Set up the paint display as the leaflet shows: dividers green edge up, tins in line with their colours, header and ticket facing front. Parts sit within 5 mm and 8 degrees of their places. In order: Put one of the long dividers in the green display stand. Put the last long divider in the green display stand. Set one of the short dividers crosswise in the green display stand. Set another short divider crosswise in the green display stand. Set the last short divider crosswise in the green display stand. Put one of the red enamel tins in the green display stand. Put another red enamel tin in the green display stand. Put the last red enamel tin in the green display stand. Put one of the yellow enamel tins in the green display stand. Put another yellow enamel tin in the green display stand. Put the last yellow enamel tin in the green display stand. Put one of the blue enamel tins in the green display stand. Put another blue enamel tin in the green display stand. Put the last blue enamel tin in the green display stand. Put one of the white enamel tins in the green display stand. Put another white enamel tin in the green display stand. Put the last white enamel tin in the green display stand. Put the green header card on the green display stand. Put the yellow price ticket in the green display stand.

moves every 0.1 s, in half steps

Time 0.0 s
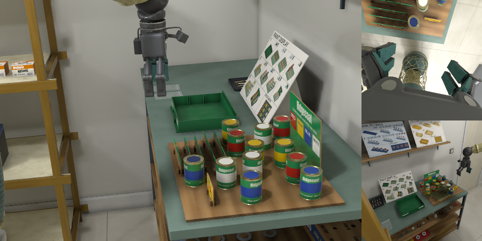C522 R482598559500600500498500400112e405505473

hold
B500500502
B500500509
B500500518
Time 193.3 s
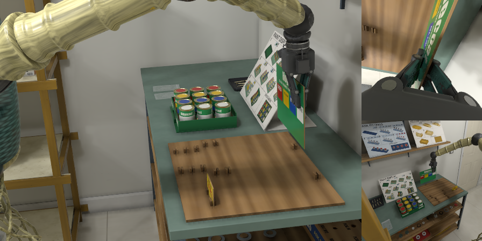C522 R579624598505600501599495511002e503523512

R456496598501500502500e507488565
R456496598e504488569
R455494601501500502500e503490572
R456494598e501490572
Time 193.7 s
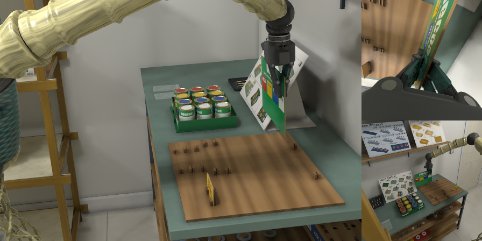C522 R569623619504600501599496511002e504521527

R458494597e501494572
R457494600501500502500e499496573
R456494598e496496577
R458494597e494498576
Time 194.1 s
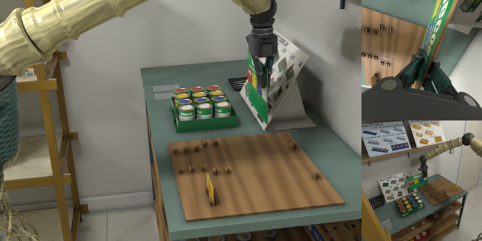C522 R560622640503600500599497511002e503519543

R458494597e492500577
R456494598501500502500e490502578
R457494600e489506580
R457496600e487508579
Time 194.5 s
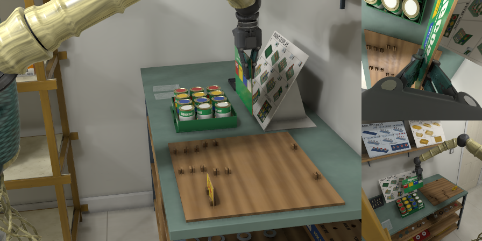C522 R552621659502600500599498511002e501520561

R458496597501502502500e486512578
R459496592e483512577
R465498581e484512565
R468500568e485512558
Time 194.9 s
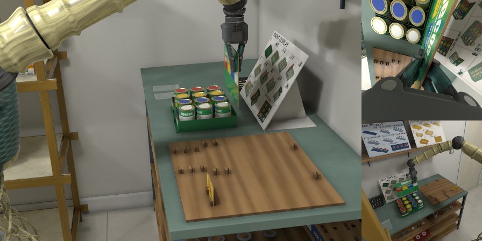C522 R543620679501600500600499510002e497522577

R477502550e488510541
R485506534
R492504517
R496500506
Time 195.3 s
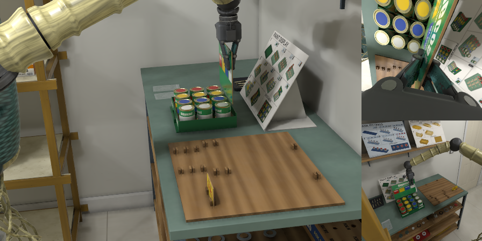C522 R539621689501600500600499510002e495524584

hold
hold
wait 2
R500500500
R502500499
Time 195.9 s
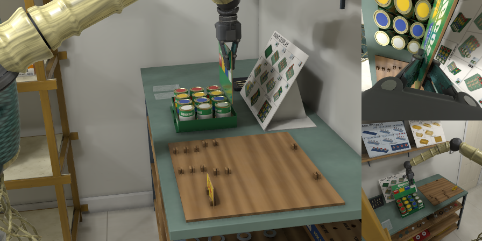C522 R538621689501600500600499510002e495524584

hold
hold
hold
R503504501503498501500
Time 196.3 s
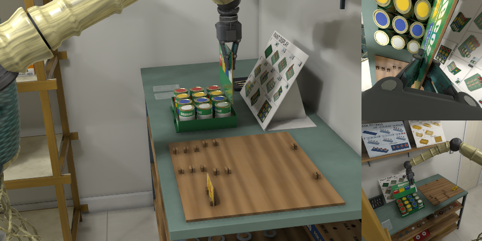C522 R539621689501600501599499510002e495524584

R505510502504498500500
R504520500504500500500
R501526497504500500500
R496530497504500500500
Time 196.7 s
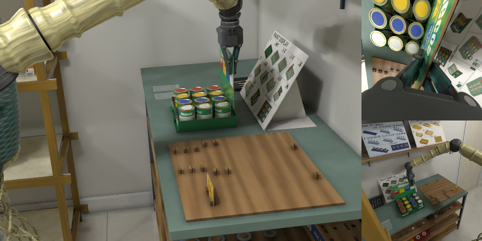C522 R540625689500600503599499510002e497526583

R495528498504500500500
R496522497503500501500
R501516497503500501500
R508510498
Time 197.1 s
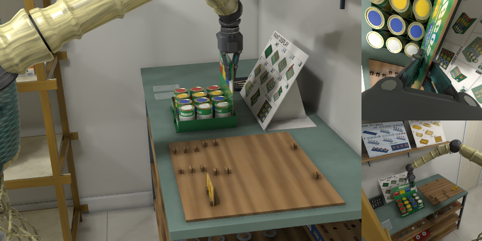C522 R539631688500600506599500510002e498528582

R513506500
R510508502
R502514499
R499514494
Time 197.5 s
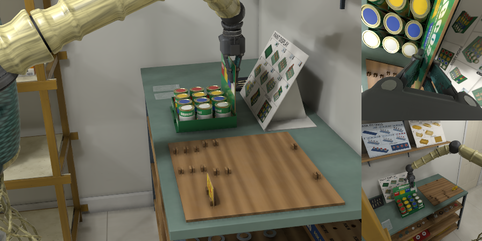C522 R541633688500600506599500511002e498530582

R499510489e507506488
R500512491
R499520498
R497528504493500499500
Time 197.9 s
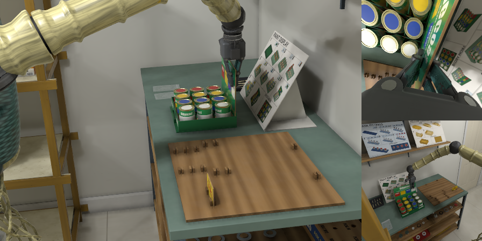C522 R541637687500600507599500510002e500532580

R494530510490500498500
R494532510490500498500
R495528509493500499500
R498516505
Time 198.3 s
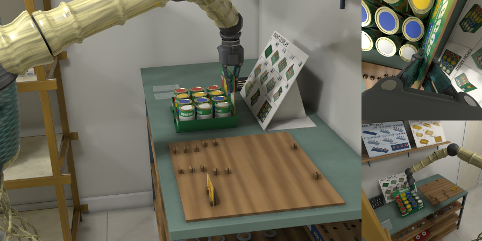C522 R540643689501600500599499510002e498535587

hold
R498502501
hold
R498502501500500500514
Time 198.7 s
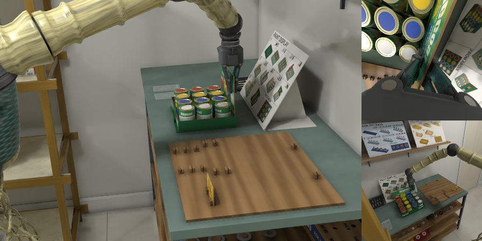C522 R540643689501600500599499510002e498536588

hold
hold
hold
hold
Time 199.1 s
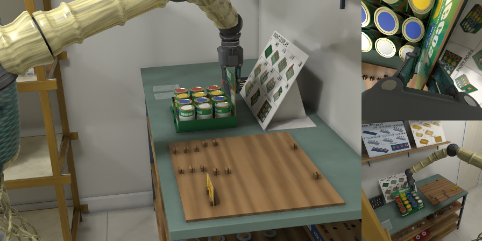C522 R540643689501600500599499510020e498536588

hold
R500498500
hold
hold
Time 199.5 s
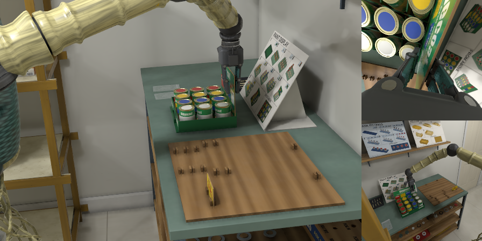C522 R540643689501600500599499510020e498536588

hold
R500478500500500500540
R497460495500502500540
R489462463500512500540e505462458
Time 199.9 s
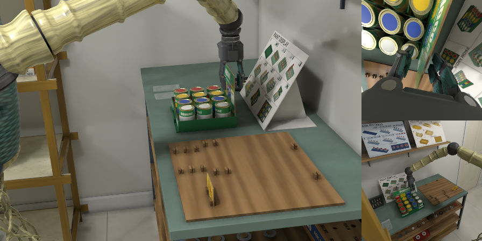C522 R540638688501600500600499509058e497533587

R480480425500524500540
R477496400501532502540
R476506392501534502525
R473510391500536500500e505452416
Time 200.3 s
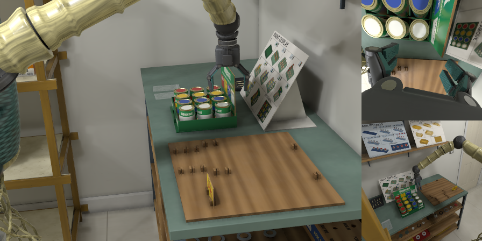C522 R535638667501600501599499486104e499522571

R473510391498536501500
R472512389499536503500
R472512389499536503500
R472512389498536501500e492462426
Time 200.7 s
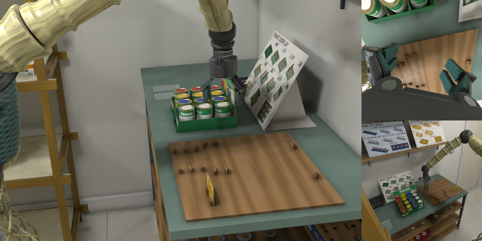C522 R530640644501600501592500460104e498512554

R473512391498536501500
R473512391498536501500
R473510391498536501500
R473510391498536501500e483468431
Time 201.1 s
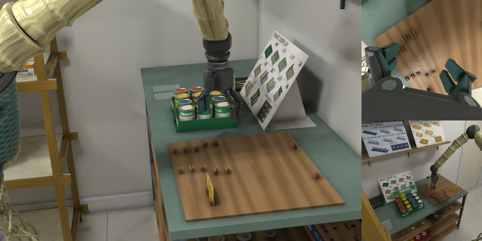C522 R525643623501600501580500439104e495503539

R473510391498534501500
R475512390498536501500
R473512391500536500500
R472510394500536500500e474474441
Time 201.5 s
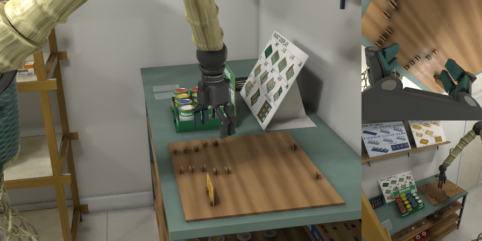C522 R519646597501600502558501419104e490497526

R474510393498534501500
R475512390498534501500
R475512390498536501500e470474455
R473510396498536501500e471476458
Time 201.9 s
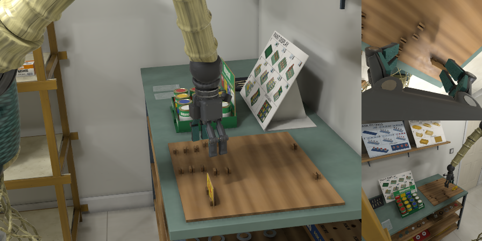C522 R513648573500600502535501406104e485491514

R474510397498534501500e474478464
R477512409498528501500e479482474
R482516424498524501500e483488484
R488516446497518499500e491494495
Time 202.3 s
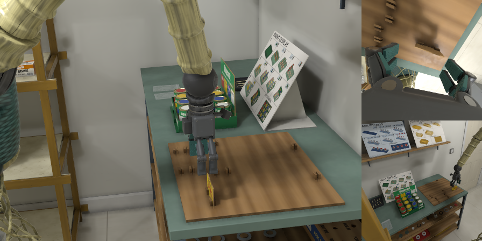C522 R509651556500600502516502401104e480488506

R492514464497512499500e500498504
R496508482e502498508
hold
hold
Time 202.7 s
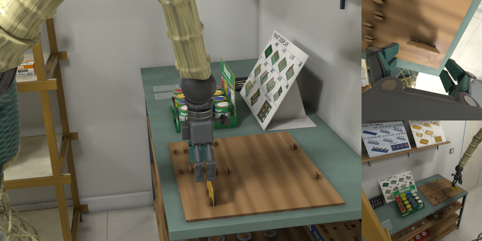C522 R508653551500600501511501401104e480487507

hold
hold
R499522503
R501542502
R503550501
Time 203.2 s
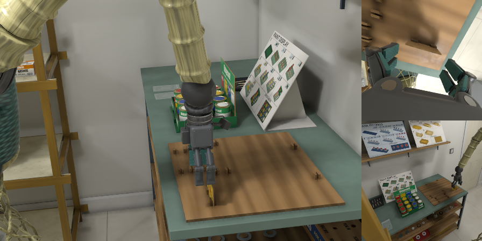C522 R508658552500600501511501401104e483490511

R504542503499500498500
R501524502
Re506506504
hold
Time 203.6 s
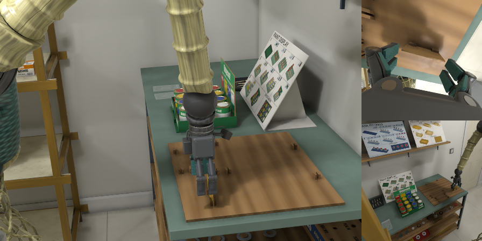C522 R509664552501600500511500401104e486493518

R497498499
R498500501500500500472
hold
hold
